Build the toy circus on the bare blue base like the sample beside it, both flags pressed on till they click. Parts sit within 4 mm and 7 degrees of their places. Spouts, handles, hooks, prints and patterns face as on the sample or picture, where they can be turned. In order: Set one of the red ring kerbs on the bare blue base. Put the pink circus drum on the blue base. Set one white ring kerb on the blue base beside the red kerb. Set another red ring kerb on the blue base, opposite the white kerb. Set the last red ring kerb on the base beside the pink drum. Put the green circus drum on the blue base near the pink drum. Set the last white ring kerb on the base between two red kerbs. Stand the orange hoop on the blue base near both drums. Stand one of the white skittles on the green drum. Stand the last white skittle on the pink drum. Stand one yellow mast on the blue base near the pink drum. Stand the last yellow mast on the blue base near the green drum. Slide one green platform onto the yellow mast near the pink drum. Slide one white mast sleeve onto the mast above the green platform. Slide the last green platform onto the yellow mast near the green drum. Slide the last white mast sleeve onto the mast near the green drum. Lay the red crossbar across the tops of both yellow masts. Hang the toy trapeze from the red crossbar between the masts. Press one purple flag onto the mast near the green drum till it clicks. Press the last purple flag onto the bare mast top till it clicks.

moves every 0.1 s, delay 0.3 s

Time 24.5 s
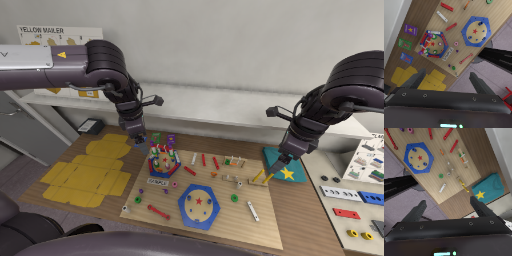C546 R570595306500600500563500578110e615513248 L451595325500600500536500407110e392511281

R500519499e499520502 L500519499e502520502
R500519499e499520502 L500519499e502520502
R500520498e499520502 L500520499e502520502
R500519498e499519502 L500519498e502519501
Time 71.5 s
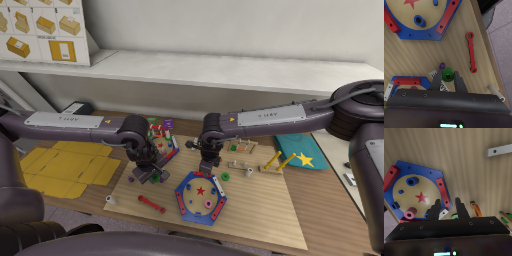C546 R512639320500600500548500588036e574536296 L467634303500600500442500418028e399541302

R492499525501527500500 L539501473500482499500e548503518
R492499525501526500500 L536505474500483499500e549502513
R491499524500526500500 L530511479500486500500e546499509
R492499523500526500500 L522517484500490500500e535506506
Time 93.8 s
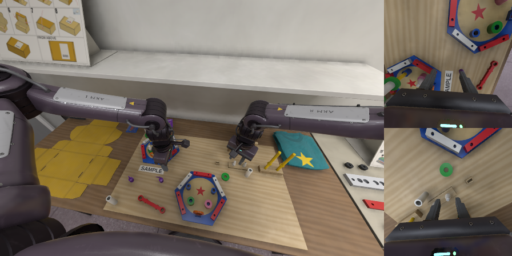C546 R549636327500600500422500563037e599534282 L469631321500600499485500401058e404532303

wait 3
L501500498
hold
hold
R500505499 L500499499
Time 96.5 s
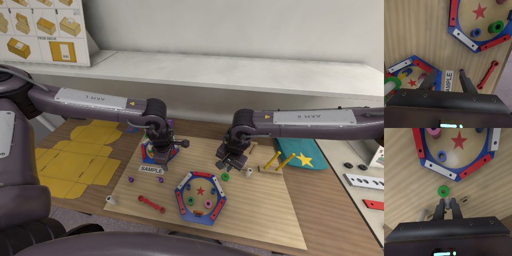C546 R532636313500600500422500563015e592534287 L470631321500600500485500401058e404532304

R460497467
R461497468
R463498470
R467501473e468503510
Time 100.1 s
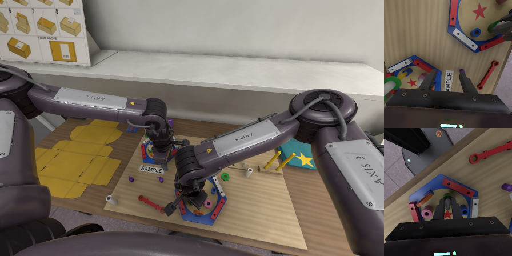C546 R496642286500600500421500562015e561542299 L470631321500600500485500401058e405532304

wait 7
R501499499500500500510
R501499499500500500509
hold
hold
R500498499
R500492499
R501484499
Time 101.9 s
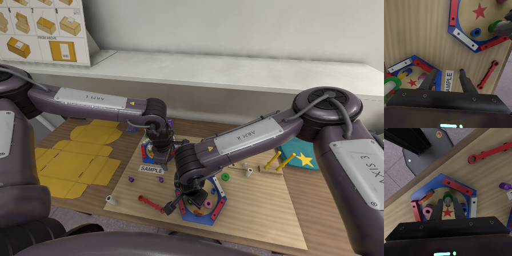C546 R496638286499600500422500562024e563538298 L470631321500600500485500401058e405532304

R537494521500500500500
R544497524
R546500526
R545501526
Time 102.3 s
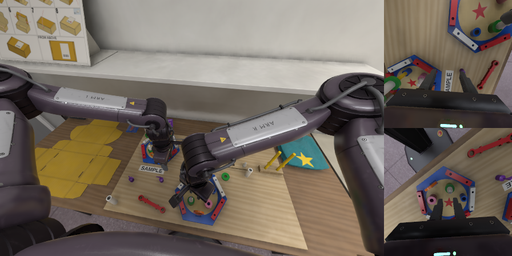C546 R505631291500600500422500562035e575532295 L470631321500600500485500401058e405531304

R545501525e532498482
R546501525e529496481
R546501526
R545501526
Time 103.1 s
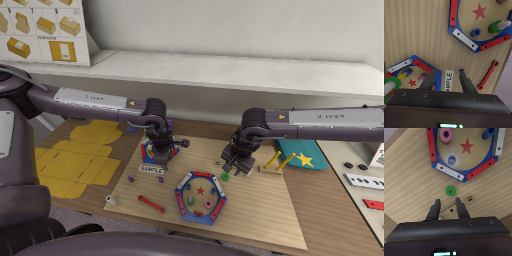C546 R544632315499600499422500562036e602531279 L470631321500600500485500401058e404532304

R521507511
R511507505e498501502
R504504502
hold
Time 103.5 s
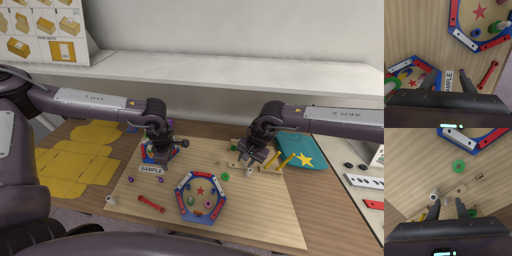C546 R560635324499600499422500562036e606533276 L470631321500600500485500401058e404532304

hold
hold
hold
hold
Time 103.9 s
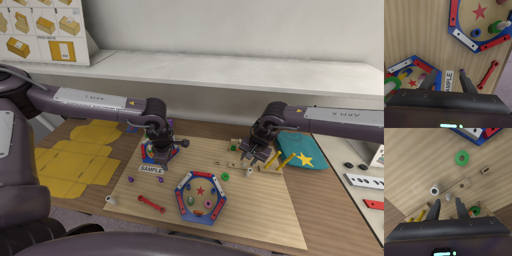C546 R562636325500600500422500562036e606532276 L470631321500600500485500401058e404531304

R499499499
R498499499
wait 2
R500500499
R500505499
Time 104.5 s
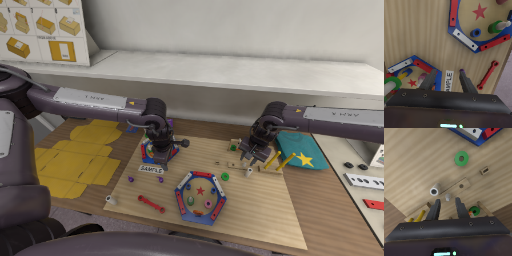C546 R561636325500600500422500562036e605532276 L470631321500600500485500401058e404531304

R500510499
R500516499
R499520499500500500463
R500517499
R500511499
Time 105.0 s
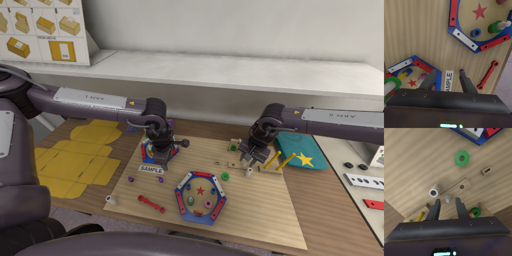C546 R561639326500600500422500562036e605534277 L470631321500600500485500401058e404531304

R499505499
hold
R500499499
hold
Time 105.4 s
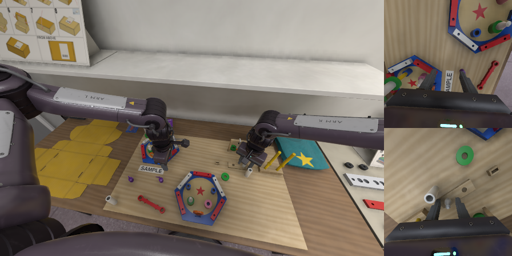C546 R561646325500600499422500562032e604538279 L470631321500600500485500401058e404531303

hold
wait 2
R500492499
R500485498
R497483496
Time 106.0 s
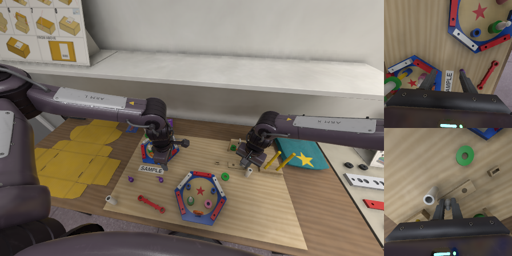C546 R561646325500600500422500562015e604538279 L470631321500600500485500401058e404531303

R492484492
R481487483
R472489475e495493503
R467492470
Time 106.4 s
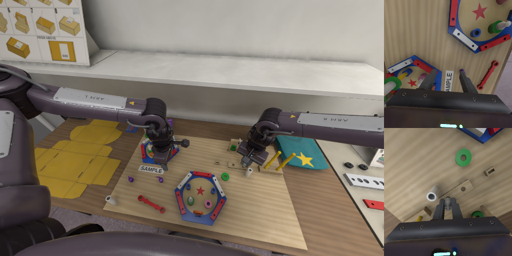C546 R560640324500600500422500562015e605535277 L470631321500600500485500401058e404531304

R464494468
R463496466
R462496466
R463496466e479499516
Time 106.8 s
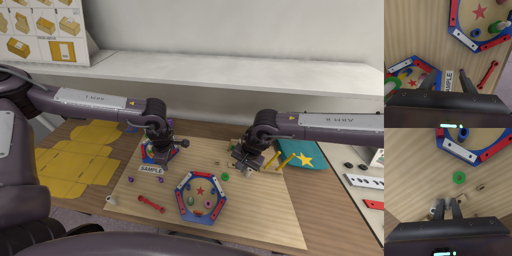C546 R548636314500600500422500562015e603533279 L470631321500600500485500401058e404532304

R463497467e477498517
R464497468
R466498469
R470501472
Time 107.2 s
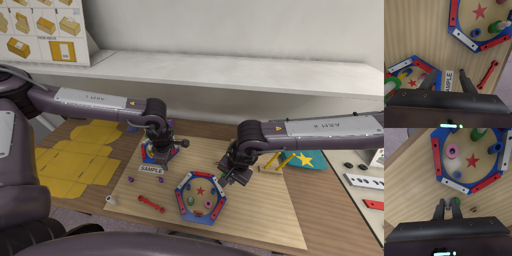C546 R531635299500600500422500562015e594532286 L470631321500600500485500401058e404532304

R474503476
R483505484
R492506491
R497504496
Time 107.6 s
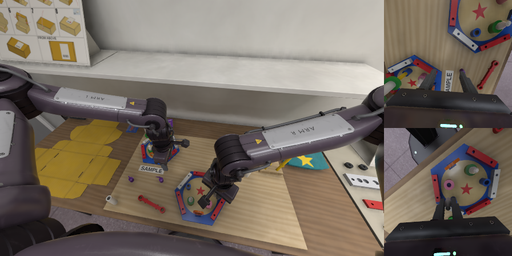C546 R517635286500600500422500562015e581534293 L470631321500600500485500401058e405532304

R500501498
hold
hold
hold
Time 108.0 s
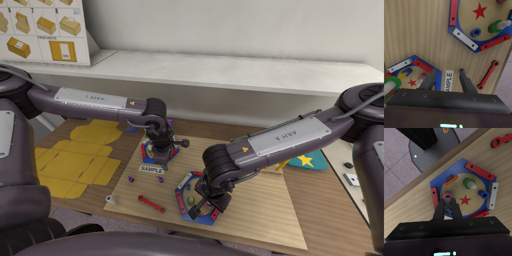C546 R513637283500600500422500562015e578536294 L470631321500600500485500401058e405532304

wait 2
R502500499
hold
R501499499
hold
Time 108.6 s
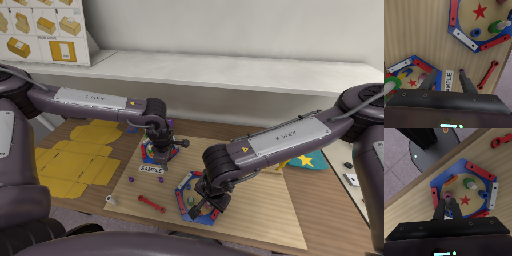C546 R514637283500600500422500562015e579536294 L470631321500600500485500401058e405532304

hold
R500501499
R500503499
R500504499501500499500
R501504499
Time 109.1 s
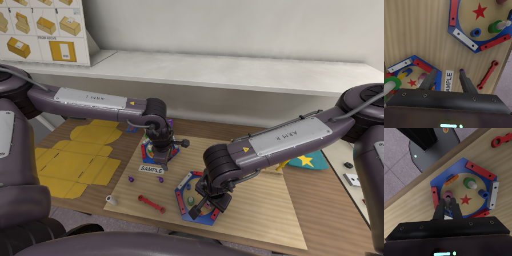C546 R514637283500600500422500562015e579536294 L470631321500600500485500401058e405532304

R501504499
R500504500
R500504499
R501505499
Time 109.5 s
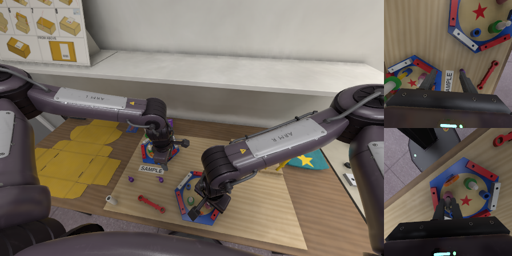C546 R514639283501600500422501562015e578537295 L470631321500600500485500401058e405532304

R501506499
R501505499
R501504499
R501504499
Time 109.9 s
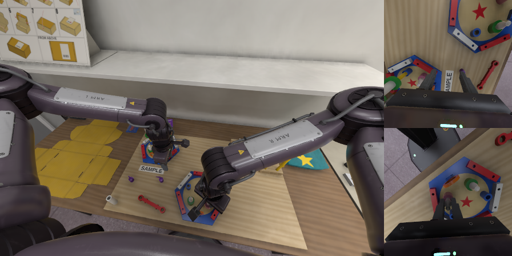C546 R514641283501600500422500562015e577539295 L470631321500600500485500401058e405532304

hold
R501501500
Re500497500
R501500500
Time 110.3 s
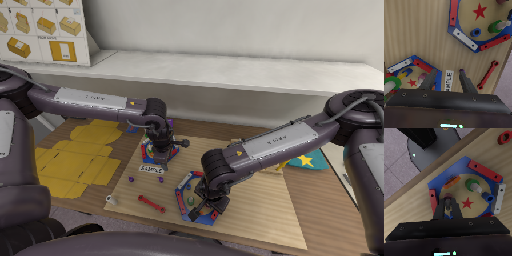C546 R514643283501600500422500562015e577540296 L470631321500600500485500401058e405532304

hold
hold
R501500499500501500510
R501500499500501500509
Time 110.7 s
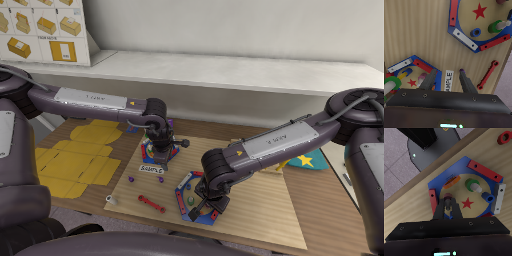C546 R514643283501600500422500562015e577539295 L470631321500600500485500401058e405532304

hold
hold
R500495499
R500487499
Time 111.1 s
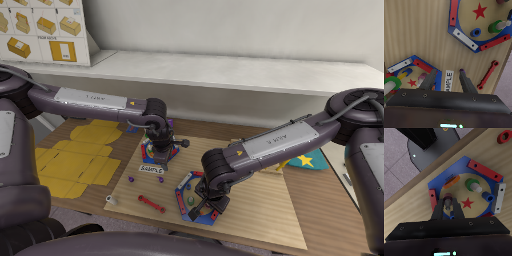C546 R514643283501600500422501563025e577539295 L470631321500600500485500401058e405532304

R501475499
R503461499500501500500
R511455502499504501508
R522457505497508503500
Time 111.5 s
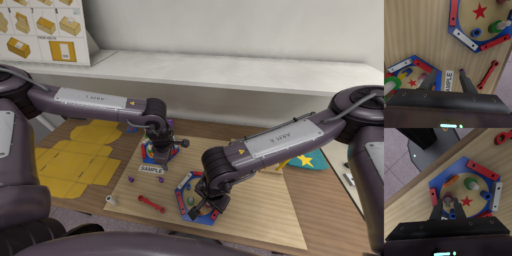C546 R514637283501600500422501563024e578535294 L470631321500600500485500401058e405532304

R533465509495513505500e553487464
R542475512494516506500
R546484513495518507500
R548489513495519507500e548511449
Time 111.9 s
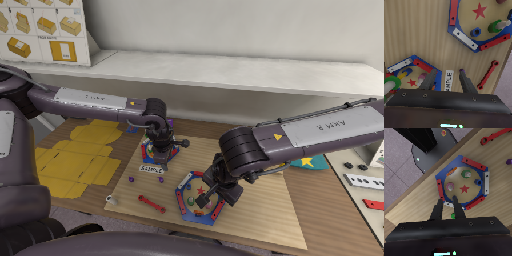C546 R523619286496600496430500572024e595527283 L470631321500600500485500401058e405532304

R548491514495519507500e538505448
R548492515496520508500e530508449
R547492516497520508500
R547492516497519508500
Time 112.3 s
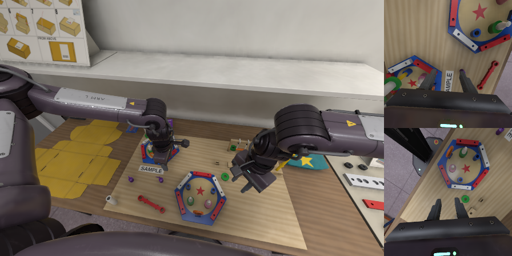C546 R546612293481598491457500590032e617530260 L470631321500600500485500401058e404532304

R547492516497519508500
R547492516498519508500
R547492517500519508500
R547491518501520508500
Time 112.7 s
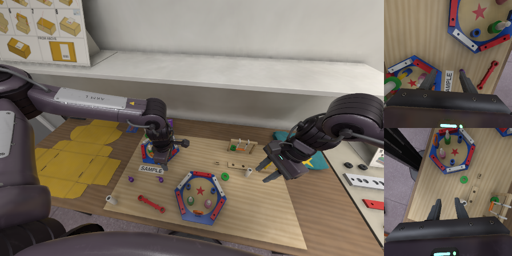C546 R567609301466594495486501599032e626537241 L470631321500600500485500401058e404532304

R547492517501520509500
R547495517501519509500
R544501517501517507500
R539508516502516506500
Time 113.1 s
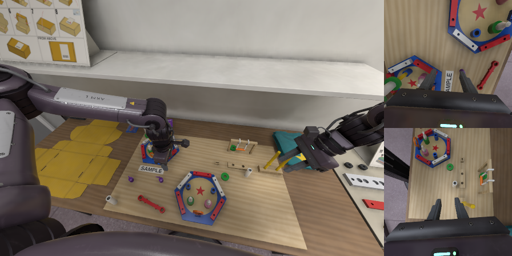C546 R586606308454589506513500599032e628543230 L470631321500600500485500401058e404532304

R531517512502513505500
R521527507502509503500
R510528504502505502500
R503520501
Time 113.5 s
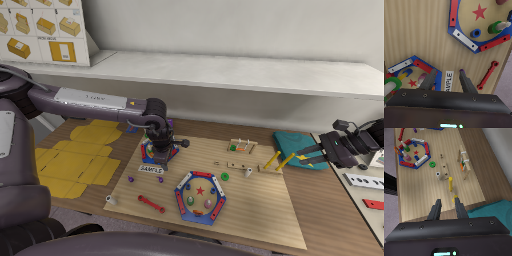C546 R604610315448583519536501593032e628546227 L469631321500600500485500401058e404532304

R499511500
R498504500
hold
R499499499
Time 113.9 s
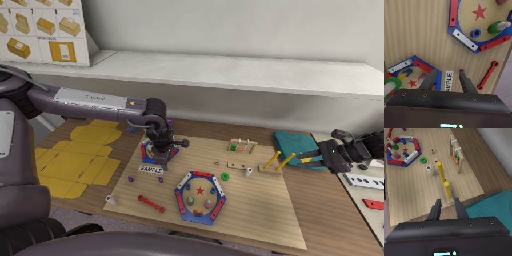C546 R607620317447582523540500592032e628548227 L469631321500600500485500401058e404532304

hold
hold
hold
R497498499
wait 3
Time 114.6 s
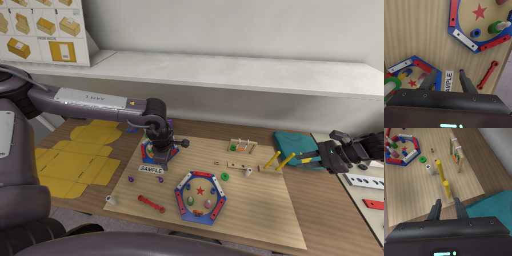C546 R607620317447582523540500592032e628548227 L469631321500600500485500401058e404532304

R496504501
R492510503
R487518505
R484521506500500500467
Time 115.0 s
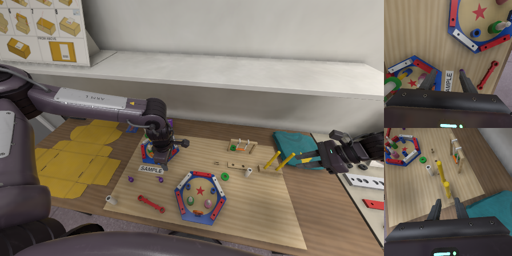C546 R606621317447582523540500592032e628548228 L469631321500600500485500401058e404532304

R487518505
R491511503
R496504500
hold
